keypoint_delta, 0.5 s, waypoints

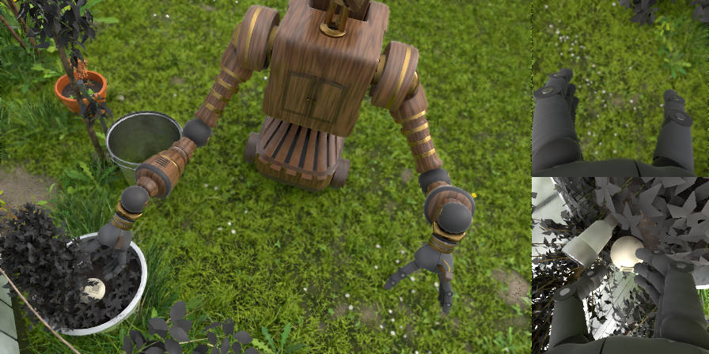R -364 1050 431, -42 64 -64, 79 60 9, 40, tips 0 -30 145, 23 30 146, 0 28 146, -23 28 147. L 513 912 347, -14 85 -50, -96 0 28, 126, tips 0 76 145, 23 -74 147, 0 -74 147, -23 -74 147. Camera 1316, 9 79 61, 99 -12 0

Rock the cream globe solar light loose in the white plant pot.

R502503499493498499511511506t500491500i500509500m500510500r500509500
